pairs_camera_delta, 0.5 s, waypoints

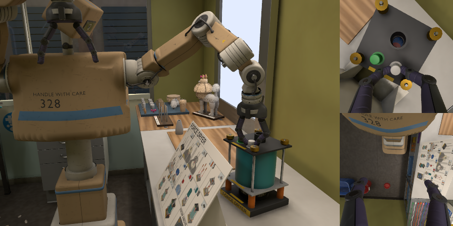R -285 -154 810, 2 97 25, 99 -6 16, 126, tips 0 -74 146, 0 74 147. L 267 95 937, 13 90 42, 82 14 -55, 16, tips 0 15 144, 0 -18 146. Base. Camera 576, -2 -97 -26

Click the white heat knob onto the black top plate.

R: position x=-1 y=-1 z=+0 | L: position x=-1 y=-1 z=+0 rotation rx=+0.0 ry=+0.0 rz=-0.1 grip=+1 thumb thumb_x=+0 thumb_y=+3 thumb_z=+1 index index_x=+0 index_y=-1 index_z=+0 | base forward=+0 left=+0 turn_left=+0.0
